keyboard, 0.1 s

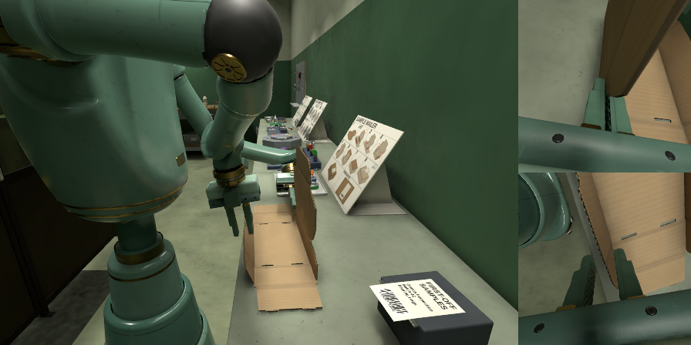R -49 324 575, 16 99 0, 99 -16 -3, 23. L 100 358 775, -1 41 -91, -100 1 1, 3. Base. Camera 419, -1 31 95, 100 3 0

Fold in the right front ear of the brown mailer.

R> a18 f3 s13 L> x3
